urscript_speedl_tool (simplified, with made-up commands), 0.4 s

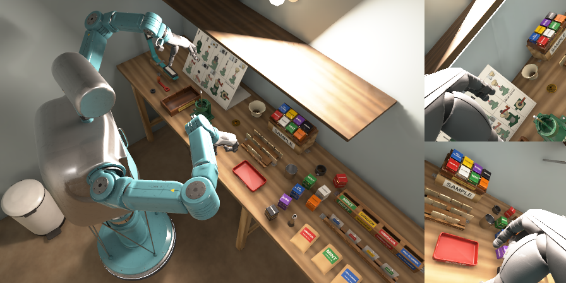R 44 998 681, -1 100 0, 98 1 18, 41, tips 15 8 124, 16 83 125, 6 44 75. L -137 867 1076, 0 100 0, -91 0 -41, 96, tips 15 12 123, 21 -106 124, 4 -106 125. Base. Camera 2069, -1 81 59, 100 1 0

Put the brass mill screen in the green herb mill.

right: speedl(in_tool([0.020, 0.102, 0.226, 0.00, -0.01, 0.57]), a=5)
right: rq_move(212)
right: set_thumb([0.000, 0.031, 0.000])
right: set_index([0.000, -0.034, 0.000])
right: set_middle([0.000, 0.000, 0.000])
left: speedl(in_tool([0.000, 0.000, 0.000, 0.00, 0.00, 0.00]), a=5)
left: rq_move(0)
left: set_thumb([0.000, 0.000, 0.000])
left: set_index([0.000, 0.000, 0.000])
left: set_middle([0.000, 0.000, 0.000])
set_base([0.000, 0.000, 0.000])
